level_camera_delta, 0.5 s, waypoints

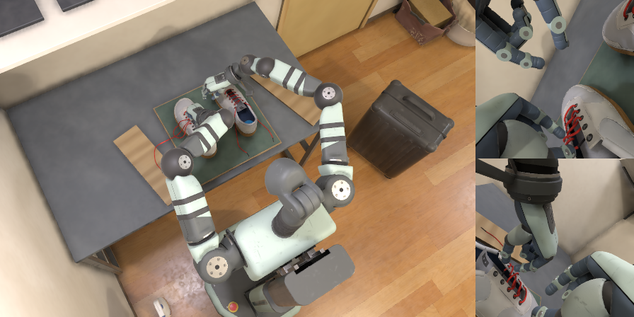R -21 1323 723, -28 95 -12, -92 -30 -23, 9, tips 13 24 105, 13 54 105, 5 37 62, -8 34 56. L -73 1372 656, -22 98 -4, 49 7 -87, 3, tips 13 -28 104, 13 -51 105, 5 -37 62, -8 -33 55. Base. Camera 2260, 6 94 35, 100 -6 0

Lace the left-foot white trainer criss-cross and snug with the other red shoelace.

R501500500500500500501t500499500i500500500m500500500r500500500 L504517500483507527499t500499501i500501501m500500500r500499500
